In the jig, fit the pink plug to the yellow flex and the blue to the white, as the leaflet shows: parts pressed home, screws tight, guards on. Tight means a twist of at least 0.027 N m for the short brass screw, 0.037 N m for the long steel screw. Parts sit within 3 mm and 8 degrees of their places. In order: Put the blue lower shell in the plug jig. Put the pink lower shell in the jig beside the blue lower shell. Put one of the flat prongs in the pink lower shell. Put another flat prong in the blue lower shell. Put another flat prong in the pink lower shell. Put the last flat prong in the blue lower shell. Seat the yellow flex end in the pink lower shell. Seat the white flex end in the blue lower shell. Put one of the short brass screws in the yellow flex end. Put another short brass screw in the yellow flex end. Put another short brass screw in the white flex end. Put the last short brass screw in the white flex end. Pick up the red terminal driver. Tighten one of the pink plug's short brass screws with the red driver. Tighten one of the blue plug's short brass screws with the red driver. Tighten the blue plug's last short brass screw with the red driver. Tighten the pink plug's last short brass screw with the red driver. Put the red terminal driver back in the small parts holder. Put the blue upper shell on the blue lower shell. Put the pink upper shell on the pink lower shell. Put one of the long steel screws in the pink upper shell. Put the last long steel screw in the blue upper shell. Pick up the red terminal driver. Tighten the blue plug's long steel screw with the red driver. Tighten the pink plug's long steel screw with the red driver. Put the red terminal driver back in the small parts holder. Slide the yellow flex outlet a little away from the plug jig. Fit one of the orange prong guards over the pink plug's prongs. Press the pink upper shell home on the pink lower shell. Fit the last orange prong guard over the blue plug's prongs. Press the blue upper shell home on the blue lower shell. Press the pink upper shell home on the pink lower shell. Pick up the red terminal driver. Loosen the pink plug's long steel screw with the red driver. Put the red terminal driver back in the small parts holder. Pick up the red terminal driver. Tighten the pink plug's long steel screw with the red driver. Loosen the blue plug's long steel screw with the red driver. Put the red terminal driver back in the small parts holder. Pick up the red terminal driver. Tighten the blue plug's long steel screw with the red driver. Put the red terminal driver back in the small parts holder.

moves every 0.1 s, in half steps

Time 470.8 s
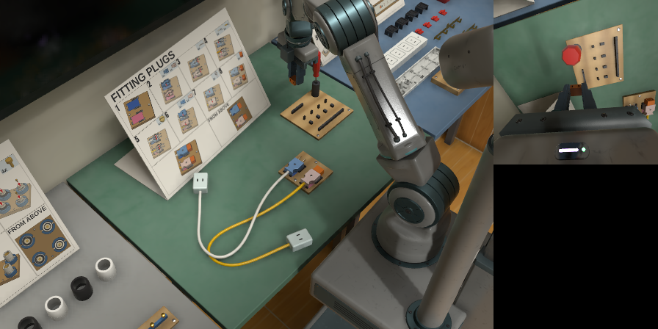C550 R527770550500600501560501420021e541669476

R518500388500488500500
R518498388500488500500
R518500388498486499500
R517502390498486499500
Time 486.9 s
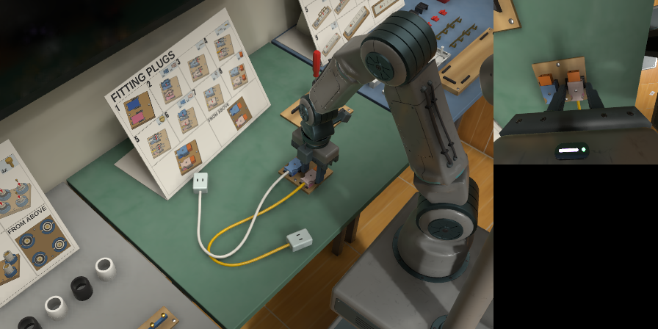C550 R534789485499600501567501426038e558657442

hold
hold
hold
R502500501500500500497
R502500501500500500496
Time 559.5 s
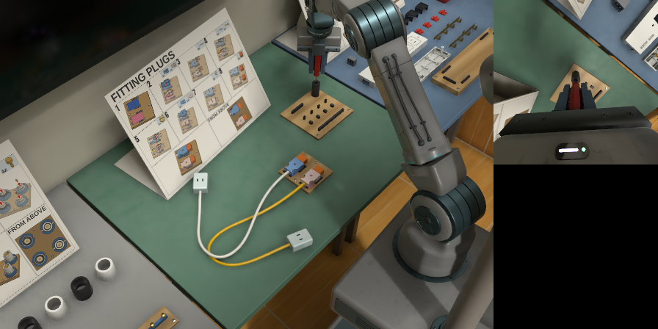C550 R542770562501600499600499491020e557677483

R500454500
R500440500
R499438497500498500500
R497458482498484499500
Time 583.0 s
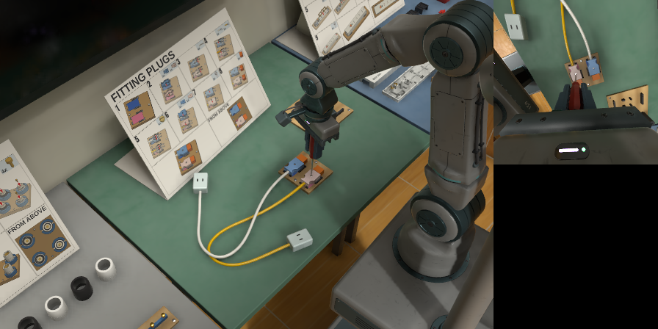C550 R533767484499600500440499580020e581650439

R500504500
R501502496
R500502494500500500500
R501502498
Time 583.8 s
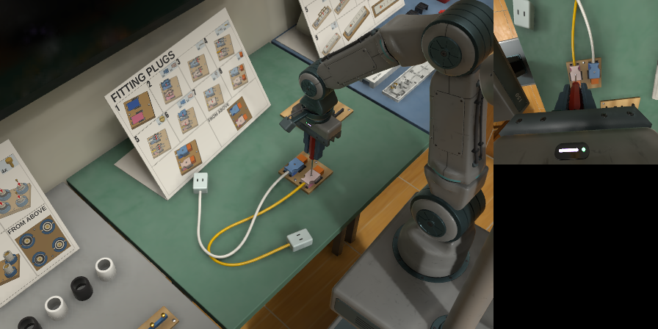C550 R533768484499600501434499575020e581650439

R500502500500506500500
hold
hold
R500502500500550500500
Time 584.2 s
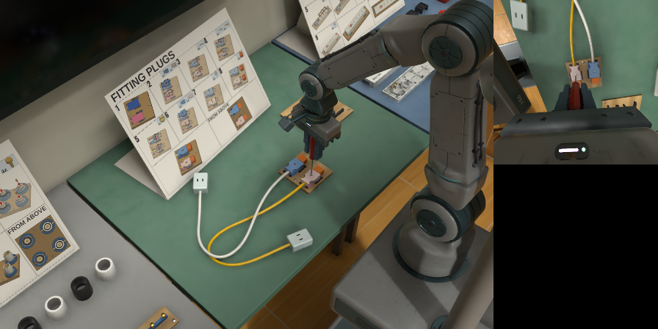C550 R533768484499600501435499576020e581650439

R500502500500600500500
R500502500500626500500
R500502500500628500500
R500502500500628500500
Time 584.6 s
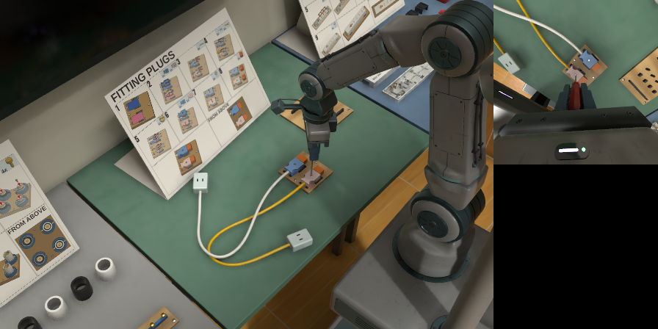C550 R533768484500600501507499600020e581650439

R500502500500628500500
R500502500500628500500
R500502500500628500500
R500502500500628500500
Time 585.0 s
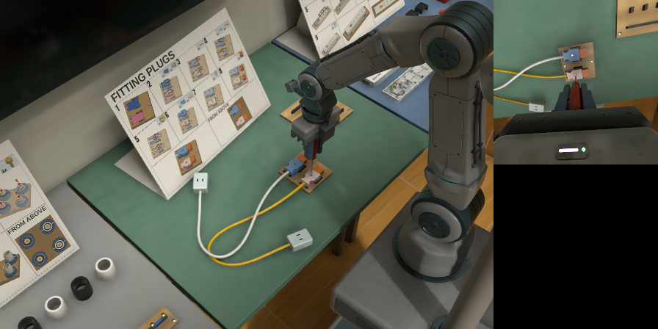C550 R533768484500600501576500565020e580650438

R500502500500628500500
R500502500500628500500
R500502500500628500500
R500502500500628500500
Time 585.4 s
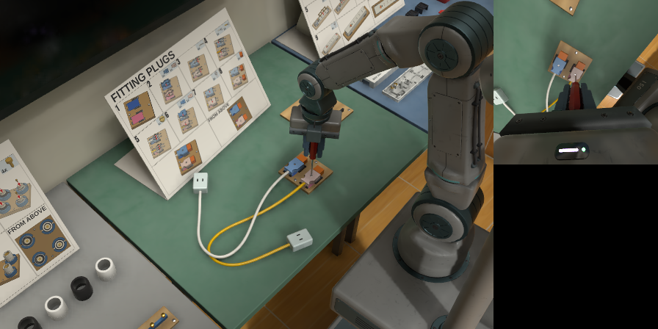C550 R533768484500600500596500471020e579651438

R500502500500618500500
R500498500500568500500
R500494500500508500500
R500492500500444500500
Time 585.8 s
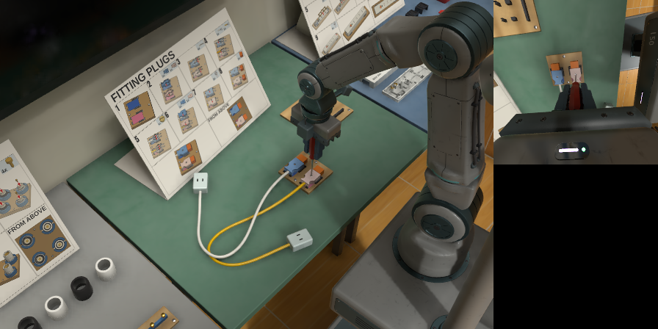C550 R533768484500600500571500429020e579650438

R500496500500400500500
R500498500500378500500
R500500500500374500500
R502500501500374500500
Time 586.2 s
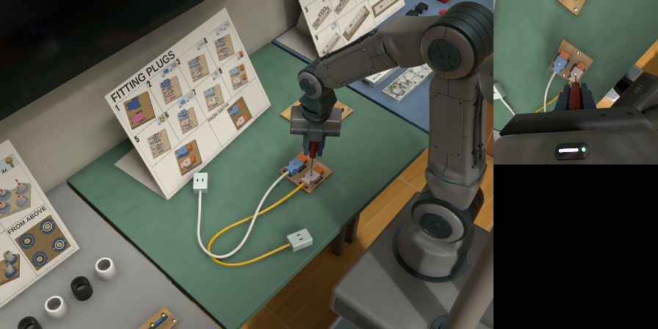C550 R533767484500600501600500500020e580650437

R500500500498374499500
R500498500500374500500
R500500500500374500500
R502500501500374500500
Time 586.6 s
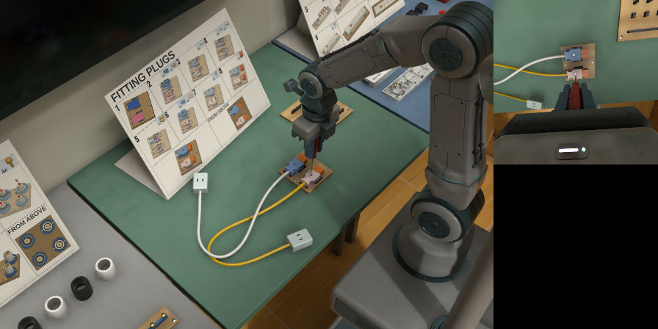C550 R533767484500600501571500570020e581650438

R500500500500374500500
R500500500500374500500
R500500500500372500500
R501502503500374500500
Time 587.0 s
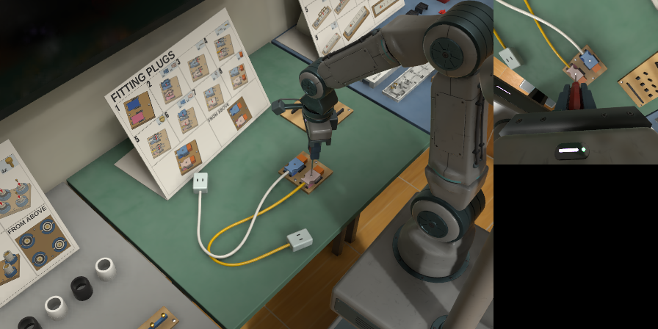C550 R533767484499600501478499598020e581650438

R499502502500382500500
R500504500500424500500
R500504500500468500500
R501502496
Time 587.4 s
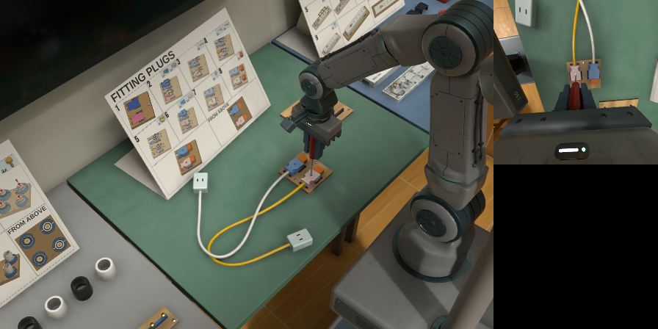C550 R533768484499600500429499571020e581650439

hold
R501502498
R499502502500502500500
R499502502500510500500
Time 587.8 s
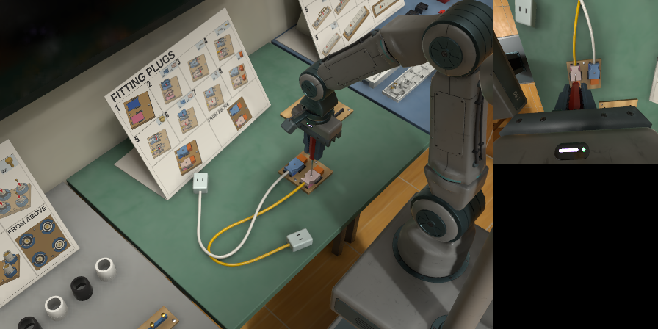C550 R533768484499600501429499571020e581650439

R500502500500516500500
R500502500500514500500
hold
hold
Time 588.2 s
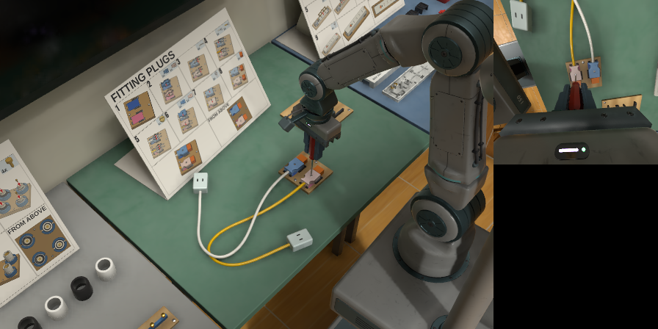C550 R533768484499600501436499576020e581650439

R500502500500550500500
R500502500500600500500
R500502500500626500500e492500493
R500502500500626500500
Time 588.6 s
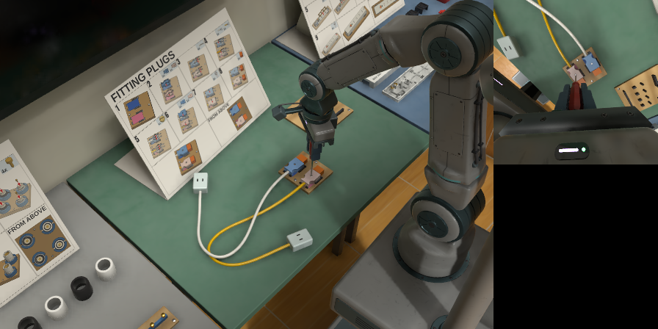C550 R533768484499600501474499597020e580650438

R500502500500626500500
R500502500500628500500
R500502500500628500500
R500502500500628500500
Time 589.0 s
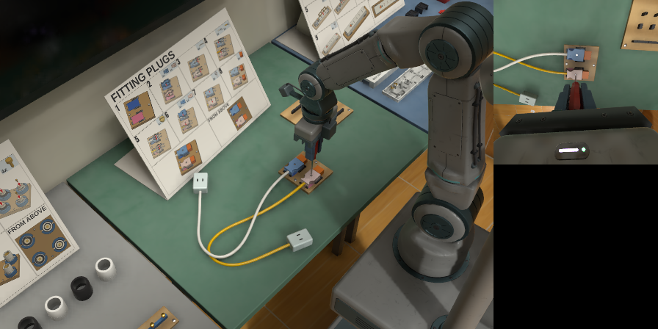C550 R533768484500600501560500580020e580650438

R500502500500628500500
R500502500500628500500
R500502500500628500500
R500502500500626500500
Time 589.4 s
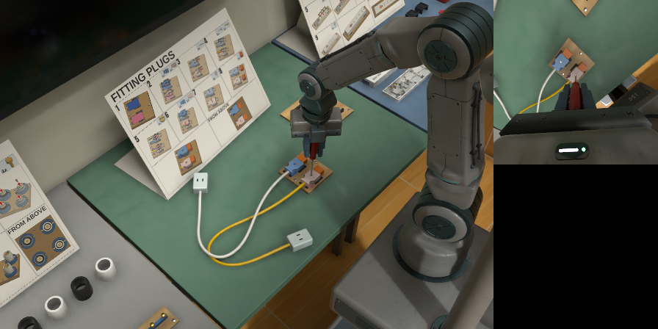C550 R533768484500600501600500492020e579650437

R500502500500626500500
R500502500500618500500
R500498500500568500500
R500494500500506500500
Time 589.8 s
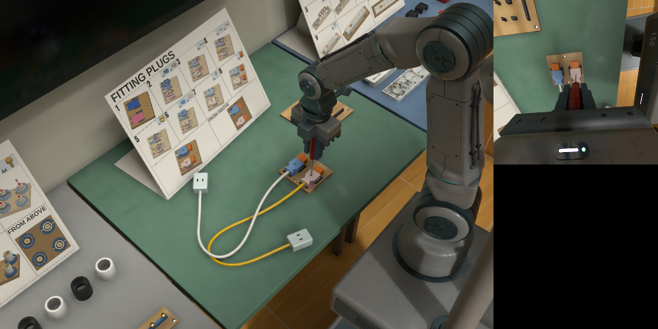C550 R533768484500600500568500427020e578651437

R500492500500442500500
R500496500500400500500
R500498500500378500500
R500500500500374500500
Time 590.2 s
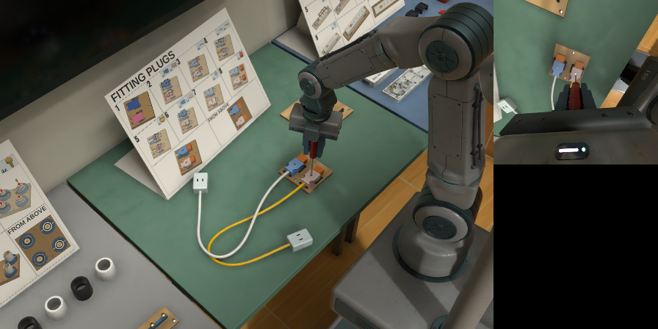C550 R533767484500600501594500467020e580650437

R500500500500374500500
R500500500500374500500
R500500500500374500500
R502498501500374500500
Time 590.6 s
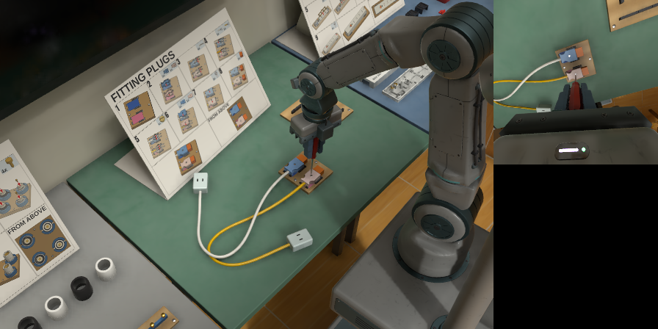C550 R533767484499600501579500562020e580650437

R502500501501374498500
R500500500501374498500
R500500500500374500500
R499500502500374500500
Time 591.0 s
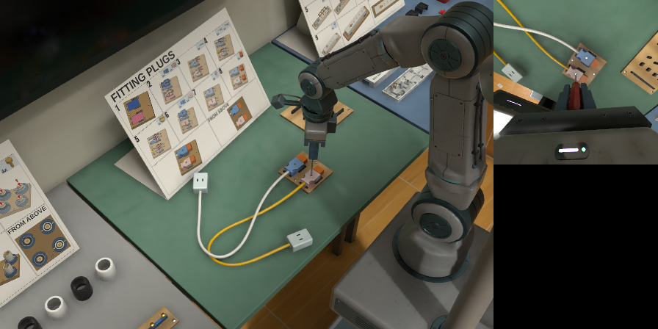C550 R533767484500600501512499599020e581650437

R501500503500374500500
R500502500500380500500
R500504500500422500500
R500504500
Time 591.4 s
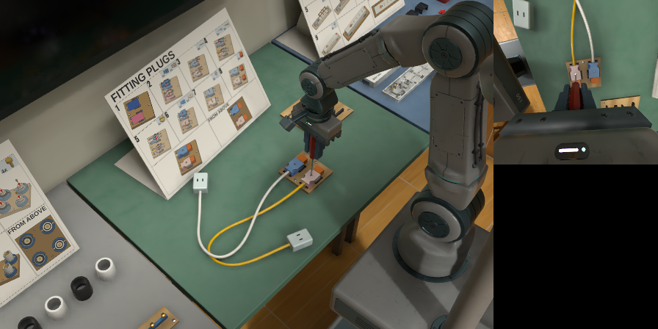C550 R533768484499600501431499572020e581650438

R501504498
R500502494500500500500
R501502498
R499504502
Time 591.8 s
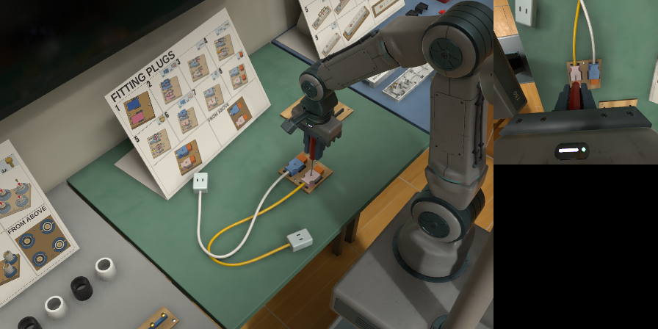C550 R533768484499600501429498571020e581650438

R501504503498510499500
R500502500500518500500
R500502500500514500500
R500502500500506500500
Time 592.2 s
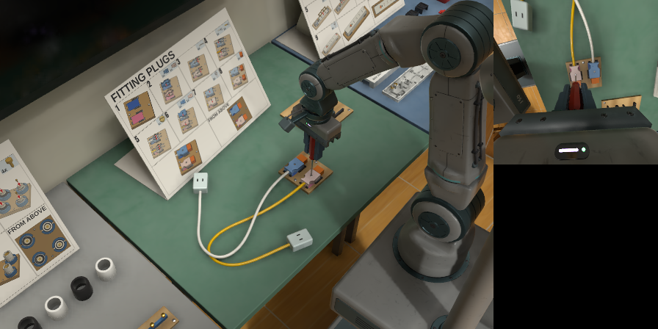C550 R533768484499600501435499576020e580650438

hold
hold
R500502500500550500500
R500502500500600500500
